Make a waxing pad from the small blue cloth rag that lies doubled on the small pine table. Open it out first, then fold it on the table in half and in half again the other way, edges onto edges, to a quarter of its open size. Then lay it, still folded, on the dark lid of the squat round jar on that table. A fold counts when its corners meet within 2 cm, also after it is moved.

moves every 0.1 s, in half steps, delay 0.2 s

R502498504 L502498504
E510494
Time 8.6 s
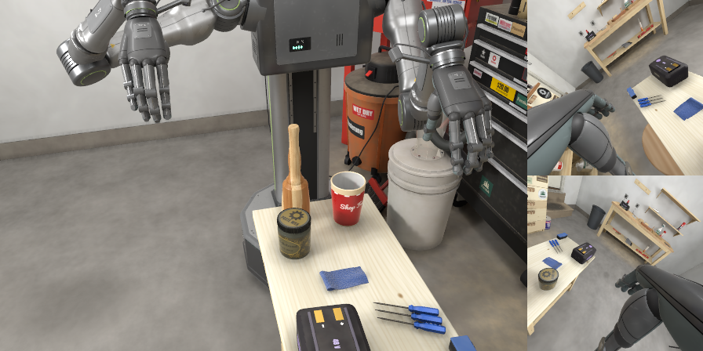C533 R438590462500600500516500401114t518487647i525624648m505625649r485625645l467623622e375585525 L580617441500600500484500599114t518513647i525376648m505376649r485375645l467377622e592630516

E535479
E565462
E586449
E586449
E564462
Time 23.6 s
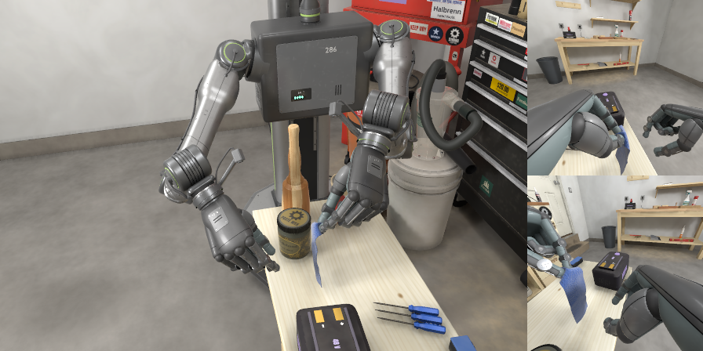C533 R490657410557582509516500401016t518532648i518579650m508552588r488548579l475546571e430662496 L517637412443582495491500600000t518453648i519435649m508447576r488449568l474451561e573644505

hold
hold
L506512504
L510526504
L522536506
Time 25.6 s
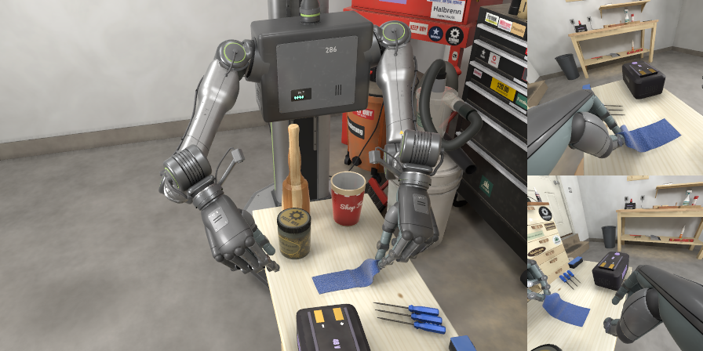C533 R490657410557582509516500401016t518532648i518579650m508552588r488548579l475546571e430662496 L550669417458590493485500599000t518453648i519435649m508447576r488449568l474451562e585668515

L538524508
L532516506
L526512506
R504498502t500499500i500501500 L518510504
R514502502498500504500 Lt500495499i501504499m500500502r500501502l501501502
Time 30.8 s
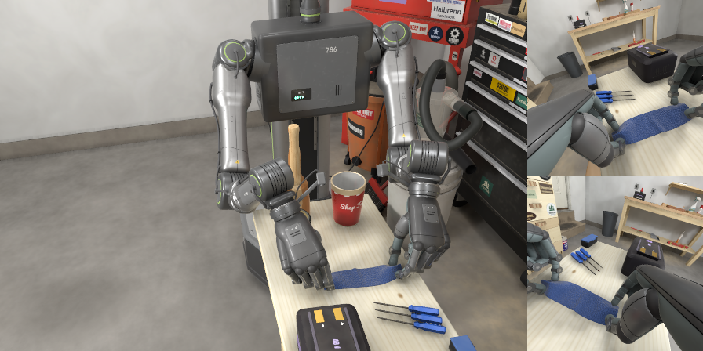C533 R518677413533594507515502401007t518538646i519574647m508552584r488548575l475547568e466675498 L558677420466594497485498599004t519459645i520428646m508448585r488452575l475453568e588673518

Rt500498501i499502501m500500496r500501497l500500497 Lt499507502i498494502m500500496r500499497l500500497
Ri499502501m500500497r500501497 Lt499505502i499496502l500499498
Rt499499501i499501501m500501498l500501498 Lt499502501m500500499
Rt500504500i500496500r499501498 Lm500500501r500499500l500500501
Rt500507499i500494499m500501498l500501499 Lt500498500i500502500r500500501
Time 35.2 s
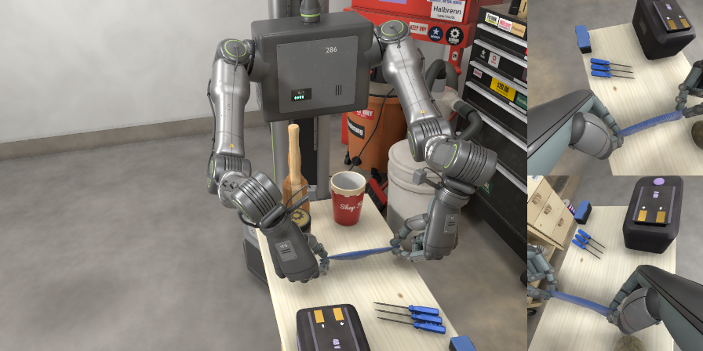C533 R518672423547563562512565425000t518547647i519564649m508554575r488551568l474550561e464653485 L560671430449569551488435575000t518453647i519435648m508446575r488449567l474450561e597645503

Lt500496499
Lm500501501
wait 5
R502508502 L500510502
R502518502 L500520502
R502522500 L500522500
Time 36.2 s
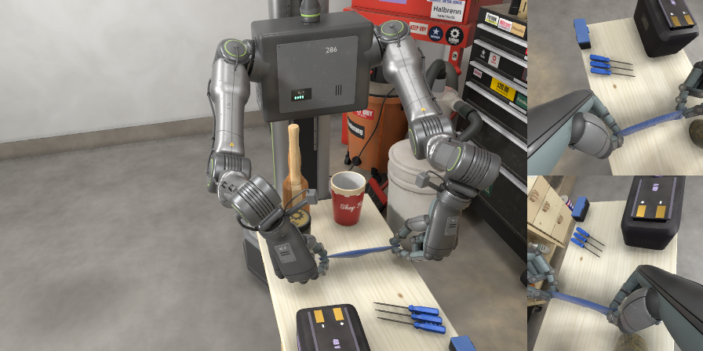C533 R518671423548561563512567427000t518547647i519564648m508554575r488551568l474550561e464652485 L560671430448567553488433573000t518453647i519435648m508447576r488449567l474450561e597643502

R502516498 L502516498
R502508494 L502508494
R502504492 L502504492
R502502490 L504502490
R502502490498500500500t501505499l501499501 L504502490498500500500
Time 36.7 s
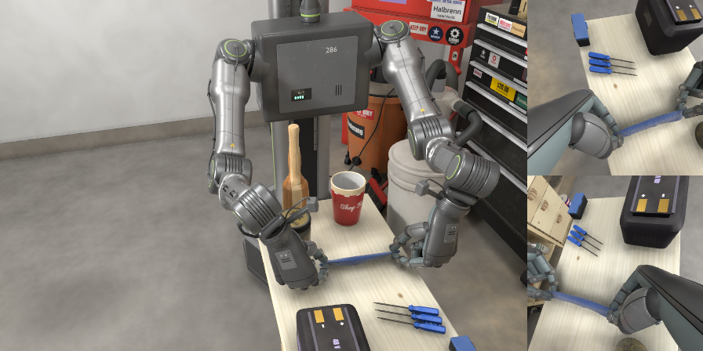C533 R518675422548561563512567427000t518547647i519564648m508554575r488551568l474550561e465653485 L560675429448567553488433573000t518453647i519435648m508447576r488449567l474450561e597643502

R502500492492500498500t501504499i501496499m500499501r500499500 L502500492490500498500
R502498494484500498500i500497499m500499502r500499501l501499501 L502498496484500498500t500497499r500500501
R502498496478500496500t500502499i500498499m500498503r499499502l501499502 L500496498478500496500t500498499i500502499r500501501l501500501
R502496498476500496500t500498500i500501500m500497505r500496504l501498506 L502496500476500496500i500502500m499500501r500501502
R502496498470500496500t500495501i499505501m499500506r500499505l500499505 L500496500470500496500t499500500i500501500m499500502r500501502l501501502
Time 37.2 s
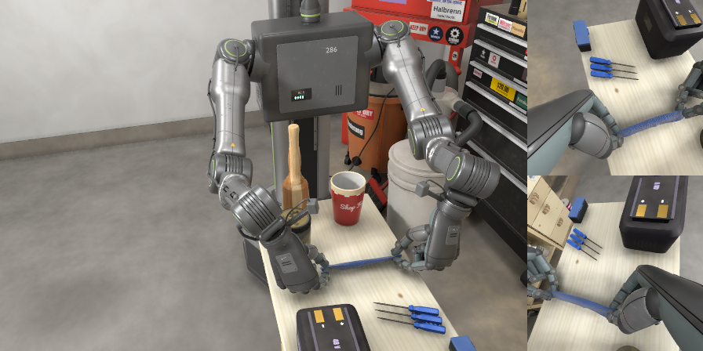C533 R518676420548565559513562422000t518547647i519565649m508552577r488550569l474549562e464654486 L560676427449571548487438578000t518453647i519435648m508447576r488449568l474450561e597645503

R502496498466500494500m499500506r500499504l500499503 L502498500466500496500t500504501i500497501m500501505r500500504l500500504
R502496496462500494500t500494501i499506501r500500503l500500502 L500498498462500494500t500507501i499494501m500501510r500502509l500502504
R502498496460500492500t500498500i500503500m500500503r500500502l500500502 L500498498460500494500t500505501i499496501m500501506l501502507
R502500494462500494500t500496500i499506500m500500503r500500502 L500498496462500494500t500506501i499493501l501503504
R502502494464500494500t500500499i499503500r500500502l500500502 L502502494464500496500t500502500i499495500m500500503r500500502l501501503
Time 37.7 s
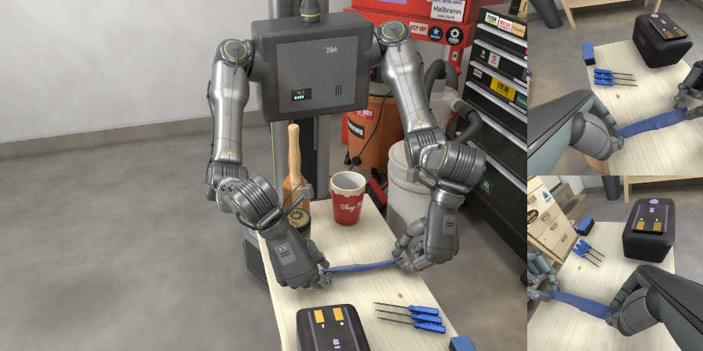C533 R519676418551574544515543411001t518541648i519569649m507551584r488548574l474547568e461662489 L560676425452582531485457589000t518457648i519432649m508449583r488451575l474452566e597656508

R502502494464500494500t500497500i499508501m500500503r500500502 L502502494466500496500t500505500i499491501m500500503r500500501l500500502
R502502496464500494500r500500503 L502504494466500496500t500501500i499494501
R502502498466500494500t500495500i499511500l501500501 L502502498466500494500t500504500i499491501m500500502
R502502498468500494500t500498500i498508501 L502504498466500494500t500501500
R502500500468500494500t500496500i498510501 L500502500468500494500t500505500i498489501
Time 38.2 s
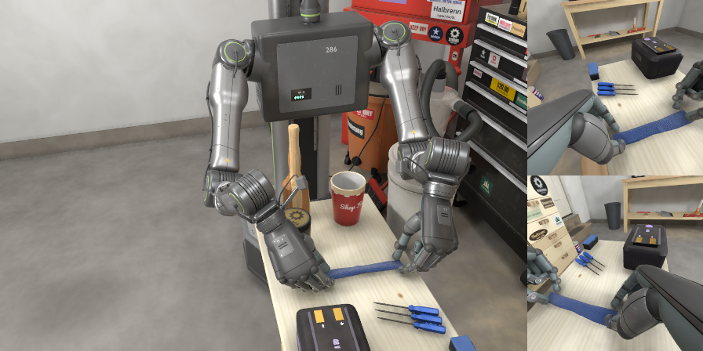C533 R519676415554582520516514402008t518537648i519574649m507552589r488548578l474547570e457674497 L561676422456590506484486598007t518463648i519427649m508448588r488452578l475453571e595670516

R500498502470502494500t500497500i498508501 L500502502470500496500i498491501
R500498502478502496500 L500500504480500498500i498492500
Ri500499500 Li500499500
R502494500t500499500i501495499 L500498502496500500500i501504500
R502490500 L500492500i501506500
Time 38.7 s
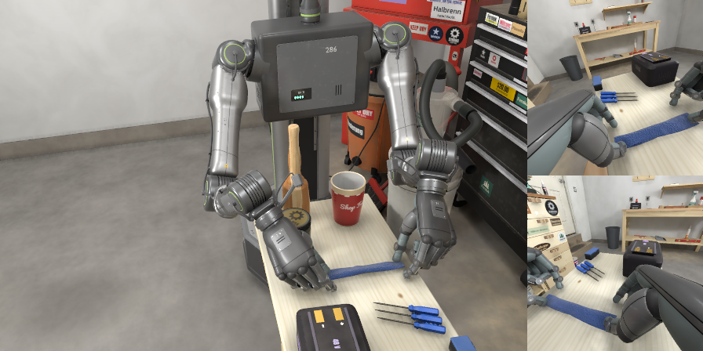C533 R519676415557582505516495401017t518533648i517584650m507552589r488548579l475547571e455681503 L561676422459591489484505599017t518467648i517415649m508448589r488452579l475453571e592679522

R502482502i500496500 L500482500
R500472502i500498500 L500472502
R500462502 L500460502
R500456502 L500456502
R502466502 L500464502
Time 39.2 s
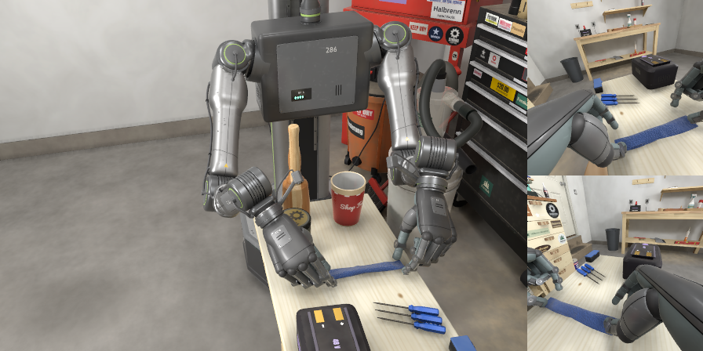C533 R519673414557582505516495401015t518533648i518579649m507551588r488548579l475547571e455679502 L561673422459590488484505599015t518467648i518421649m508449589r488452579l475453571e592677521

hold
hold
hold
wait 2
R490476494 L494498502498514496500
R480456488 L486498502494526492500t500501500i500499500
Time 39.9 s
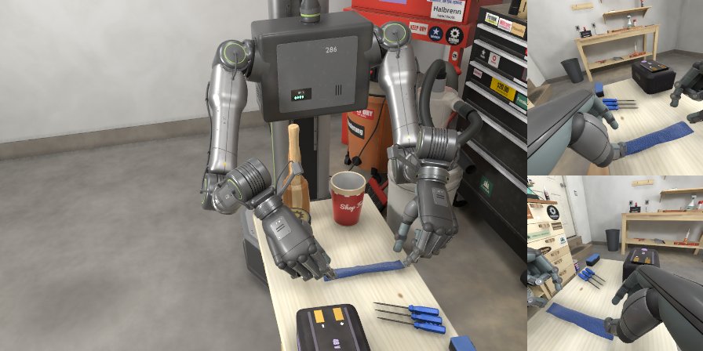C533 R519669414557582505516495401015t518533648i518579649m507551588r488548579l475547571e455677500 L561669422459590489484505599015t518467648i518421649m508449589r488452579l475453571e593675519

R468448484 L480496502492538490500
R458456486502500500500 L478496502492540490500
R448468490504500500500 L480496502492540488500t500501500i500499500
R438476490504500500500 L480498502492540488500t500501500
R428480492504500500500 L480498502492540490500t500502500i500499500
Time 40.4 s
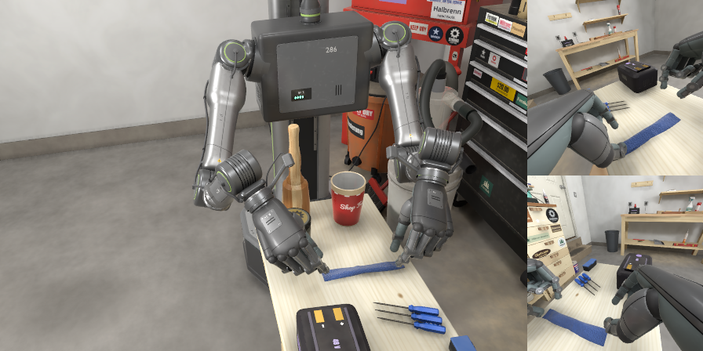C533 R512661411557582506516496401015t518533648i518579649m507551588r488548579l475547571e449670496 L557669422463593494508510599016t518468648i518420649m508449589r488452579l475453571e594672517

R418486494504500500500 L482496502492540490500t500501500
R408488495506500502500 L484498504492540490500t500501500i500499500
R406492499 L484498504490540490500
R430494502 L484498504490542490500t500501500i499498500
R464496502502500500500 L484496502492540490500i499499500
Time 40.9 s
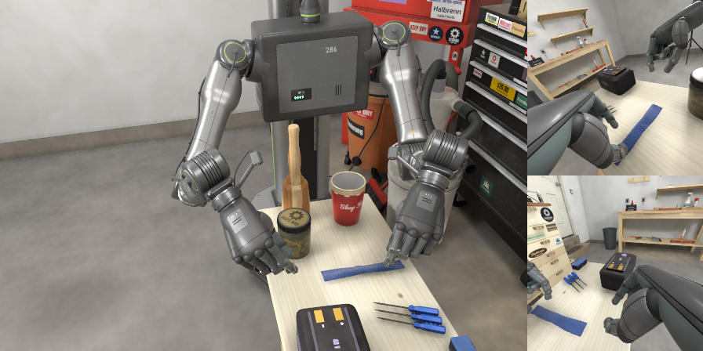C533 R497658410557582508516499401015t518533648i518579649m507551588r488548579l475547571e438666496 L554669422470595498535513593018t518470648i518419649m508448589r488452579l475453571e595669515

L486498502492540488500t500502500i499498500
L488498502492540488500t500501500i500499500
L488498504492540490500t500502500i500498500
L488496504492540490500t500501500i500499500
L488496504492540490500t500502500i500498500
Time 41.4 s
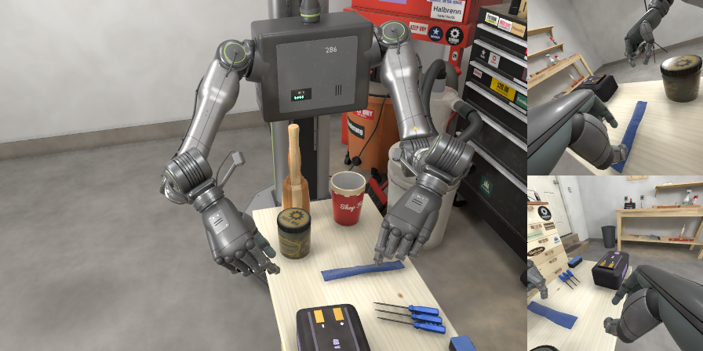C533 R490658410557582509516500401015t518533648i518579649m507551588r488548579l475547571e431663496 L551669422478598500562514577021t518471648i518417650m508448589r488452579l475453571e596663512

L490498504492540488500t500501500i500499500
L490498504492540488500t500502500i500499500
L492500504492540490500
L492498504492542490500i500499500
L494500504492540490500
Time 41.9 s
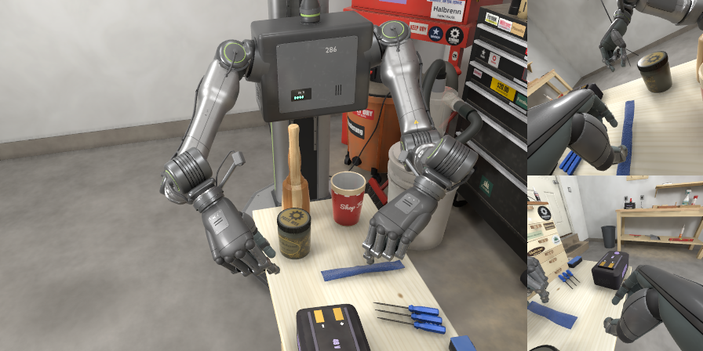C533 R490658410557582509516500401015t518533648i518579649m507551588r488548579l475547571e431663496 L548669422486599500583512554023t517473648i518416650m508448589r488452579l475453571e595656508

L494498502490540488500t501501500i500498500
L496500504492540488500i500499500
L496498504492540490500t501502500i500498500
L498500504492536490500t500501500
L500510504494524494500
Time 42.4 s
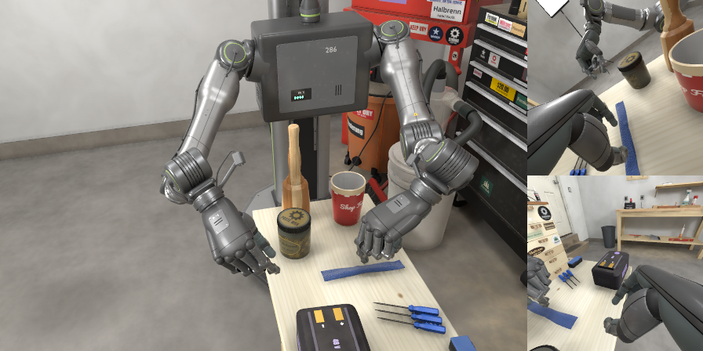C533 R490658410557582509516500401015t518533648i518579649m507551588r488548579l475547571e431663496 L547670422494600497596506526026t518475648i518414650m508448589r488452579l475453571e592647504

L500518504
L502528504
L502528502
L502524502
L502516502500500500500
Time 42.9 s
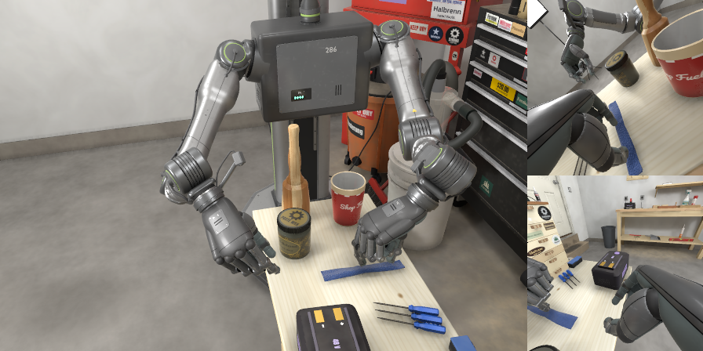C533 R490658410557582509516500401015t518533648i518579649m507551588r488548579l475547571e431663496 L547674423497600494599504512027t518475648i518413650m508448589r488452579l475453571e591644503

L502508504
L502504504
hold
L506502504t500501500
L514502504
L524502504
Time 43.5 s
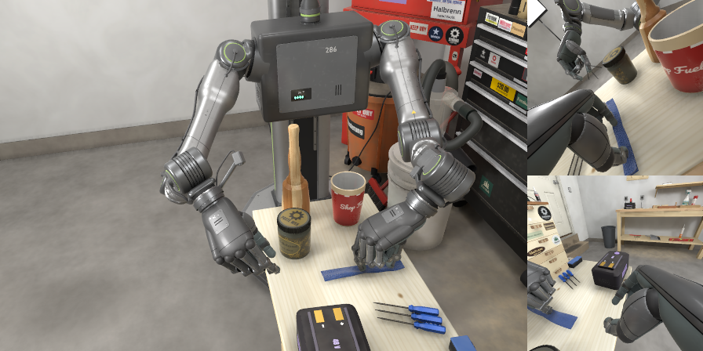C533 R490658410557582509516500401015t518533648i518579649m507551588r488548579l475547571e431663496 L547676423497600494599503512027t518475648i518413650m508448589r488452579l475453571e590645503

L538500506
L548500508
L548500510
L542500508t500503501
L530500506
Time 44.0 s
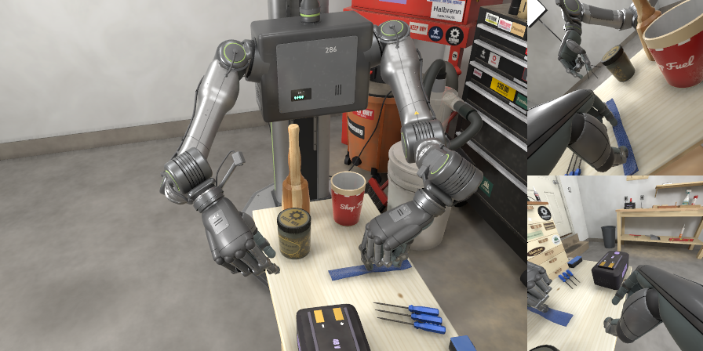C533 R490658410557582509516500401015t518533648i518579649m507551588r488548579l475547571e431663496 L552676423497600494599503512026t518475648i518413650m508448589r488452579l475453571e594647504

L520500504
R500498502 L512494504
L508486504
L506478504500500506500
L506470504498500512500t500500499
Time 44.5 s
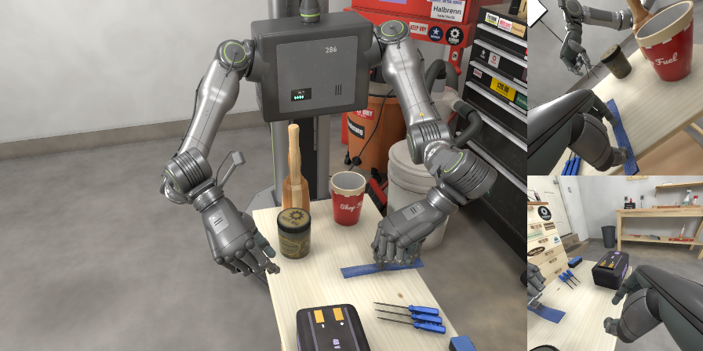C533 R490658410557582509516500401015t518533648i518579649m507551588r488548579l475547571e431663496 L558676424497600494599503512028t518476648i518413650m508448589r488452579l475453571e597648504

L510466504498500516500t500499499
L512466504498500516500
L508476504498500512500t500499500
L506486504
hold
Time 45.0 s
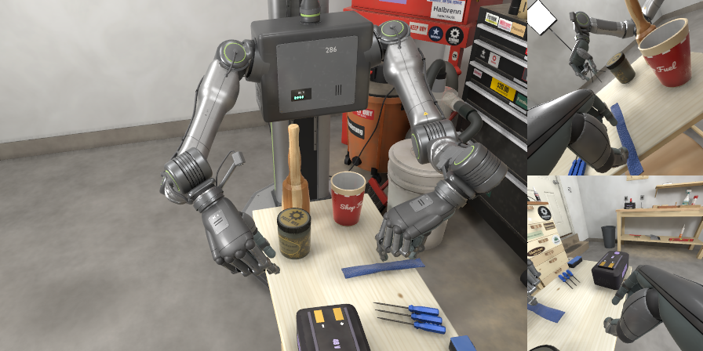C533 R490658410557582509516500401015t518533648i518579649m507551588r488548579l475547571e431663496 L559671424490599493599511512028t518476648i518413650m508448589r488452579l475453571e601647504

hold
hold
L524506504500500514500t500499500i500503500
L550512508498500530500t500498500i500504499
L570520510496500540500t501493499i501509498m500500498r500500498l500500499
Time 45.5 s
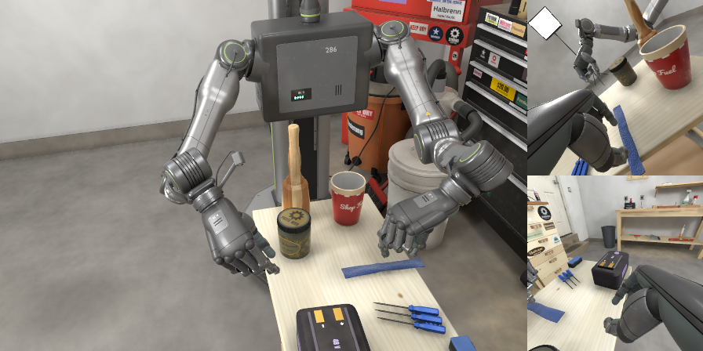C533 R490658410557582509516500401015t518533648i518579649m507551588r488548579l475547571e430663496 L560669424486599493598515512027t518476648i518413650m508448589r488452579l475453571e603648504

L572520510494500544500t500498500i500503500m499500500r500501500l501500500
L560520510494500544500t500496500i500503500
L552520510496500544500i499501501m500500501r500500501l500500501
L540522508496500544500t499497500i499504500
L532522506496498544500t499496500
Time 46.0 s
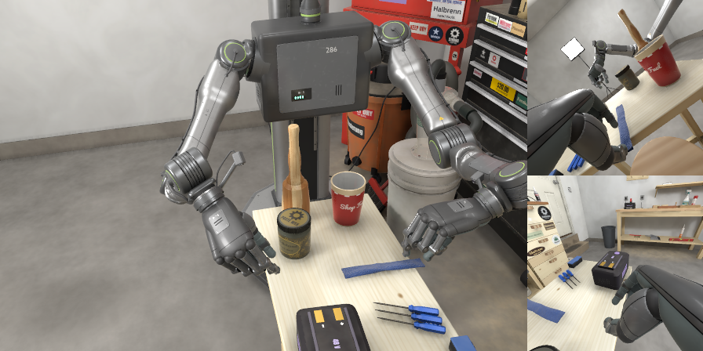C533 R490658410557582509516500401015t518533648i518579649m507551588r488548579l475547571e430663496 L571673425460591490590541511020t518471648i519419649m507449588r488453578l475454571e616654509

L520524504494498544500t500496499i500504499m500499500l500500499
L514522504494500544500t501491498i501508498m500500497r500500497l501500497
L508524504494500544500t500499500i500501500m500499500r499500500l501500500
L506522504496500544500t500499500i500502500r499500500l501500500
L504518504496500540500t499504501i499496501m500500502r500500502l500500502
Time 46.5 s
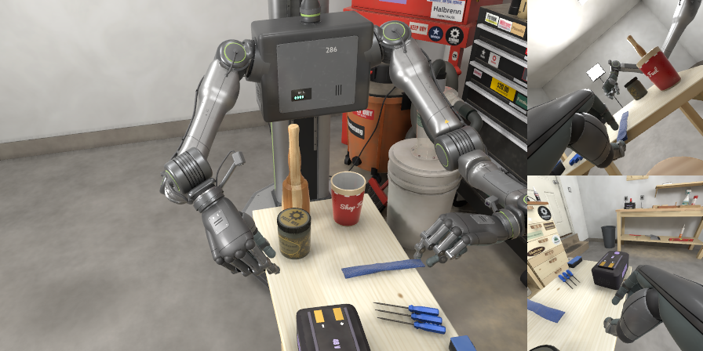C533 R490658410557582509516500401015t518533648i518579649m507551588r488548579l475547571e430663496 L575678426430570486570571509008t518463647i519426648m508448586r488452577l475453569e622659513

L504512504496500536500t500502501
L500506506496498528500t500502501
L494500506498498518500
L486498506
L478496504
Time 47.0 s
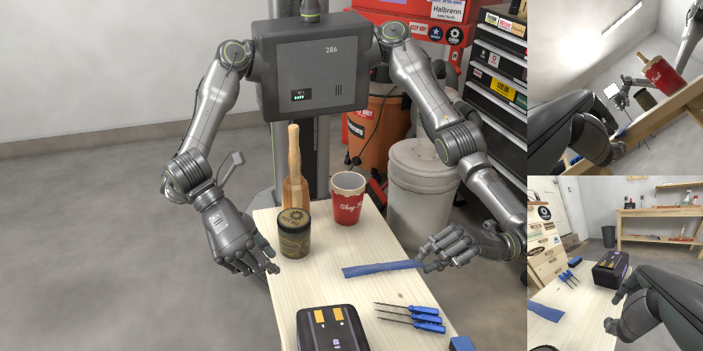C533 R490658410557582509516500401015t518533648i518579649m507551588r488548579l475547571e430663496 L575680425416551484551586507013t518467648i518423649m508448588r488452579l475454571e620653510

L474496504t500497500i500502500
L482494506
L492492508t501492499i501506499m500500498r500500498l500500498
Lt500498500i500501500m499500500r500500499l501500500
L502492508t500497500i500503500r499500500
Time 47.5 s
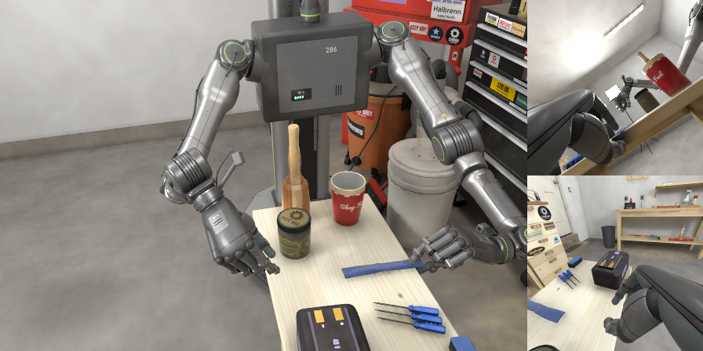C533 R490658410557582509516500401015t518533648i518579649m507551588r488548579l475547571e430663496 L571680425415550484549587507010t518464648i518424649m508448588r488452579l475454571e617651508

Lt500497499i500503499r500500501l501500500
Lt499500500i500499500m500500501l500500501
Lt500498500i500501500
L502494510i500501501
hold
